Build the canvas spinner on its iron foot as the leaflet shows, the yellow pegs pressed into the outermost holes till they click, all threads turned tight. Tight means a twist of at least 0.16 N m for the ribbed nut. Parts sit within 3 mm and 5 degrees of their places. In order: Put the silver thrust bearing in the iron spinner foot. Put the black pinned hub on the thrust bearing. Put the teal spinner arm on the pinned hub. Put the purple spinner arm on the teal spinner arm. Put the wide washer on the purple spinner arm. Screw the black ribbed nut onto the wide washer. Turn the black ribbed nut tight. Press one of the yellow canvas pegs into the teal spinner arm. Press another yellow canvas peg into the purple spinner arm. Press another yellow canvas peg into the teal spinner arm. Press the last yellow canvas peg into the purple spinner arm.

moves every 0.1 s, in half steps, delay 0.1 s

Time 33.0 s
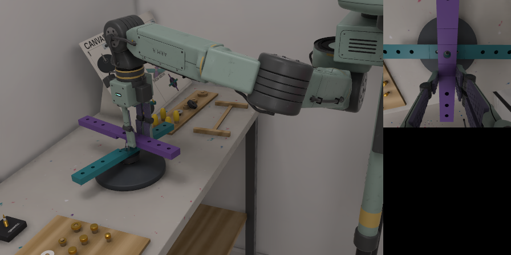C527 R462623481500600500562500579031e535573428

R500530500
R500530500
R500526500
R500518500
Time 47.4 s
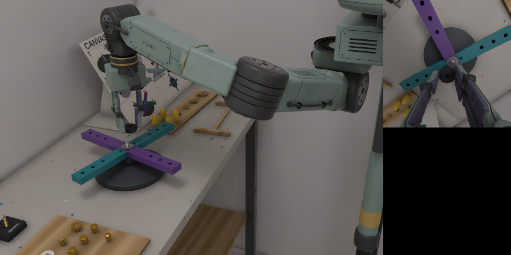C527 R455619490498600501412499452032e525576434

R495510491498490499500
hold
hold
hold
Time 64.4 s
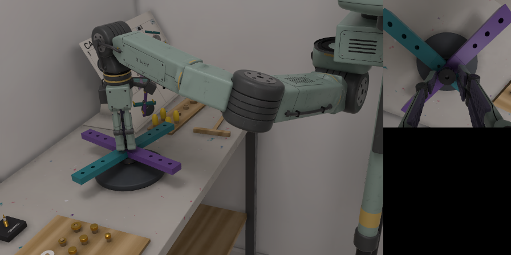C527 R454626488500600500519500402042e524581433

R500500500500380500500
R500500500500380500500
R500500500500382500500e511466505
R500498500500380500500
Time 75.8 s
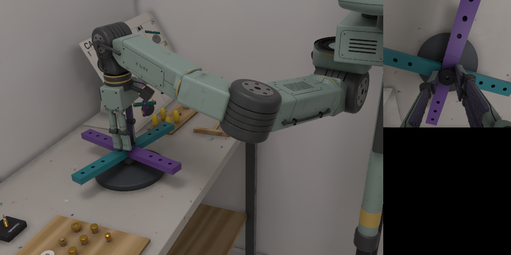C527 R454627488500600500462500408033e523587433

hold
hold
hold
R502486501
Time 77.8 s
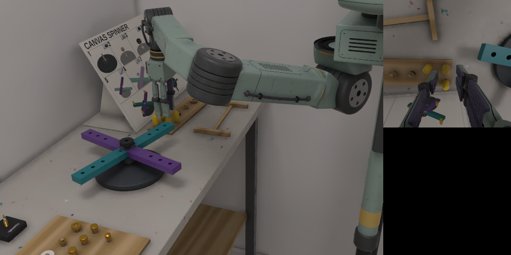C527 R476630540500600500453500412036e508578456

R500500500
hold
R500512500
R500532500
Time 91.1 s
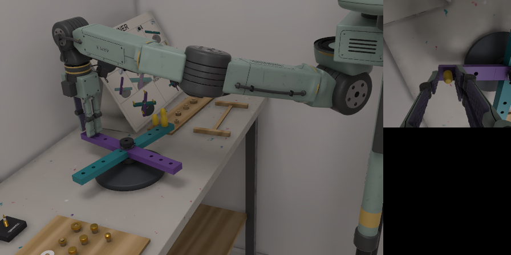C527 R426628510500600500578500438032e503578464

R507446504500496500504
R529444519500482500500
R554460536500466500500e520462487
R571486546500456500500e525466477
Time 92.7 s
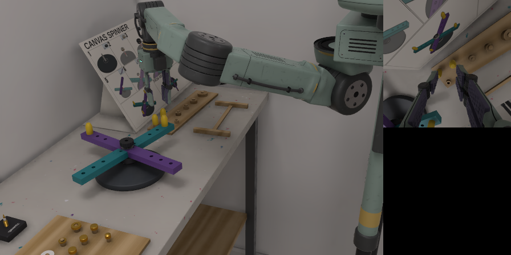C527 R470629553500600500589500546036e504573469

hold
hold
R500500500
R500506500
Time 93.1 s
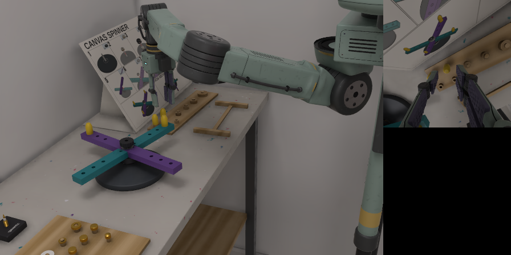C527 R472630555500600500585500553036e503573471

R497524501
R497542501500500500491
R497546501
R500538500
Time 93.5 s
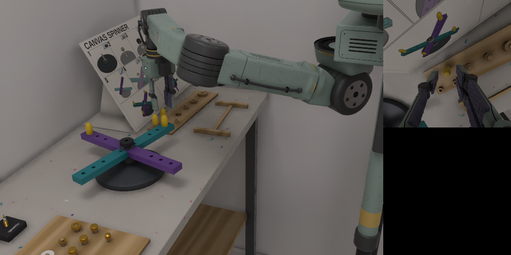C527 R472635556501600500585500553035e502575471

R500522500
hold
hold
R500498500500500500486
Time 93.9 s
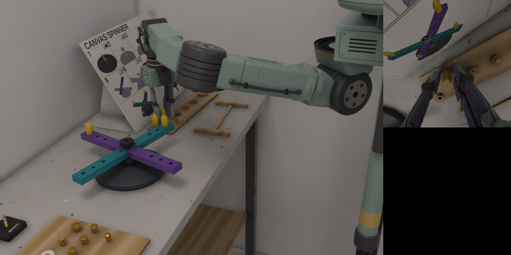C527 R471641556500600500585500553027e501577470

hold
hold
hold
hold
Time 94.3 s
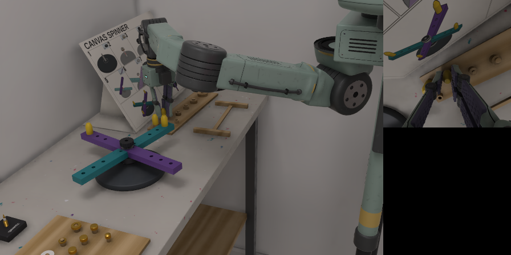C527 R471641556500600500585500553017e501577470

hold
R500498500500500500492
R500490500500500500492
R501476498500500500492
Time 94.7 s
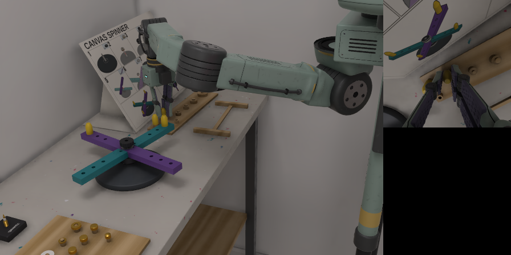C527 R471640556500600500585500553016e501577470

R500454496
R495440488
R485438463500496500500
R472446435500492500500
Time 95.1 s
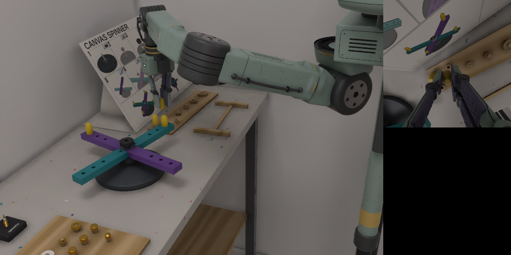C527 R470628552500600500584500554016e504572468

R464464415500490500500
R461482407498492499500
R459490406498492499500
R458490404500490500500
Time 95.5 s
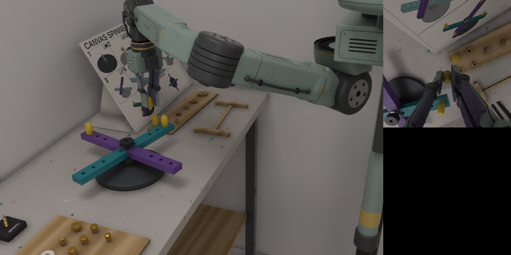C527 R463623535500600500581500559016e509571459

R459490406499490502500
R460490404497490501500
R460490404498490499500
R459490406500490500500
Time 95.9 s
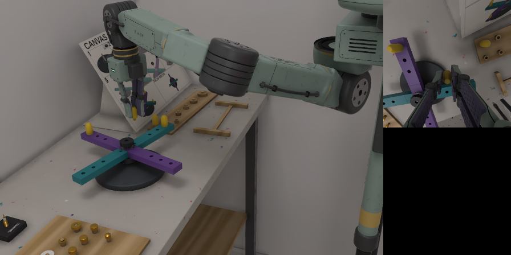C527 R455621514500600500576500565016e514571449

R460488404500490500500
R461488407500492500500
R459490406497492501500
R458490404497490501500
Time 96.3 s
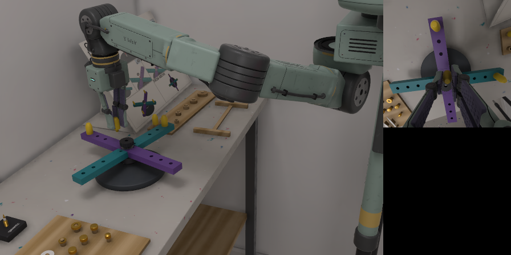C527 R446618493501600501572499570016e519572443

R461490407499490502500
R461492407499490502500
R461498407500490500500
R462508414500490500500
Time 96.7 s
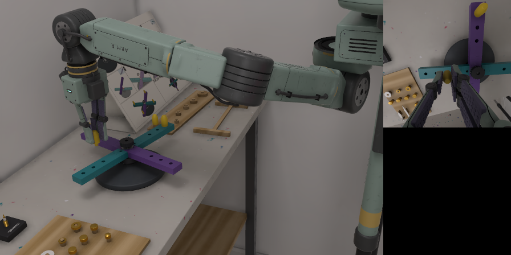C527 R438616473500600501566499575016e520573440

R474524440497492501500
R486534466497494501500
R495528488497496501500
R498514499
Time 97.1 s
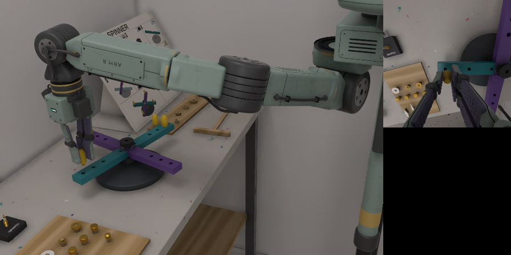C527 R433621461501600500562500579016e519576440

R499504502
hold
hold
R500510500
R500518500
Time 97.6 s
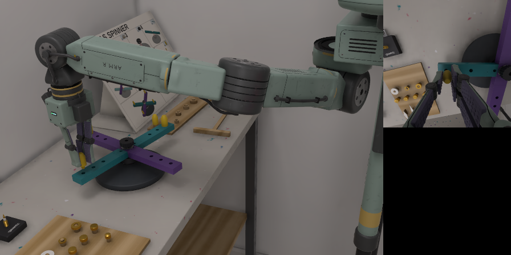C527 R433622461500600500561500579016e519577440

R500520500503500499500
R499516497506500496500
R498512495506500496500
R497506496504500497500
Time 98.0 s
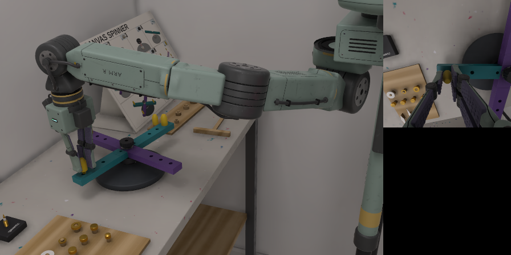C527 R433626461502600503561497579016e518580439

R497502496
R496504496501500498500
R498512499
R500520500504500497500
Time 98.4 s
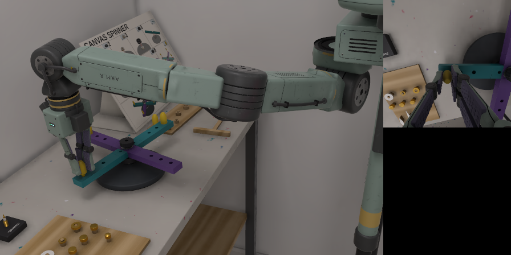C527 R432627460503600504561495579016e518581440

R500526500504500497500
R500530500504500496500
R499526502
hold
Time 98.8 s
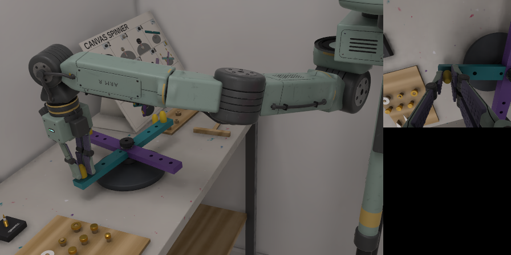C527 R432630460505600506561492579016e517583440

hold
R501504503496500503500
R501492503493500505500
R503486504492500507500
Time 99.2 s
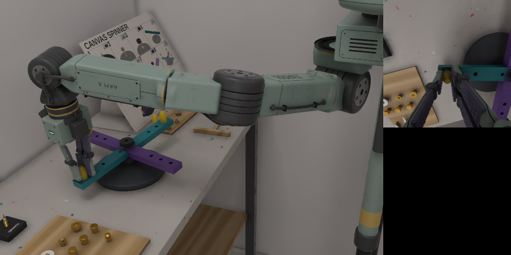C527 R432630460504600505561494579016e518582439

R503486504492500507516
hold
R500496500
hold
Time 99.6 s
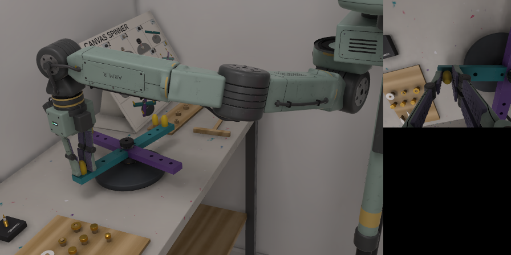C527 R432628461500600500562500579022e519580438

hold
hold
R500496500
R502470501
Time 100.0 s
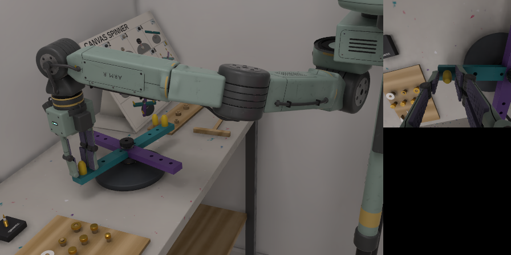C527 R432628460500600500561499579032e519580439

R505444509500498500504
R515442537499492502500
R527458567498484499500
R533486583498480499500
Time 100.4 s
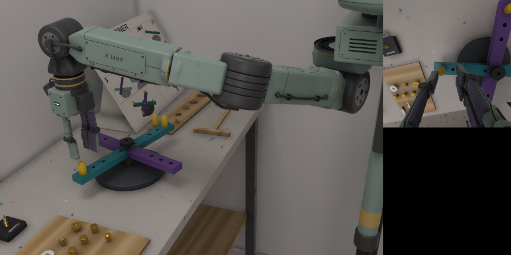C527 R435617466500600500558500582036e520575440

R535506591500480500500
R540514596502478501500
R542514596501478498500
R540516596501478498500
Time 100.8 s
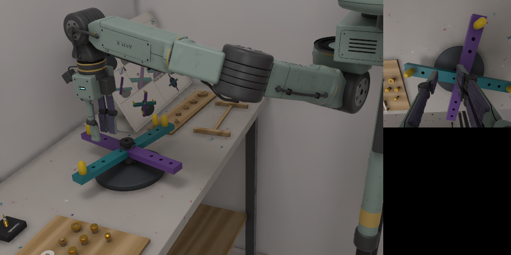C527 R443618486499600500544501590036e520572441

R538516595501478498500
R537516592503480499500
R540514596502480501500
R540516596500478500500e473516527
